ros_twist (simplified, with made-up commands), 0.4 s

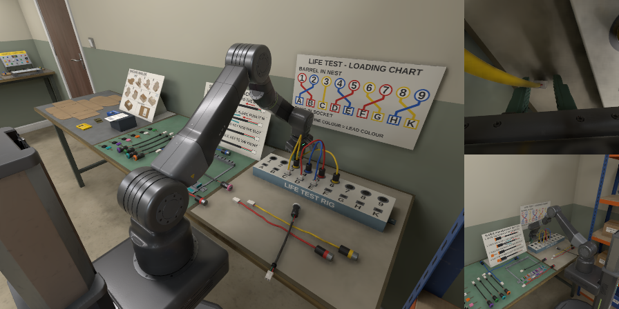R 762 -21 24, 27 10 -96, -90 38 -22, 32. Base. Camera -144 -414 605, 65 56 -51, 65 -76 -2

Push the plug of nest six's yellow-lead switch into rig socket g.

twist: {linear: {x: 0.000, y: 0.000, z: 0.000}, angular: {x: 0.00, y: 0.00, z: 0.00}}
gripper: {position: 0.000}
cmd_vel: {linear: {x: 0.000, y: 0.000}, angular: {z: 0.000}}
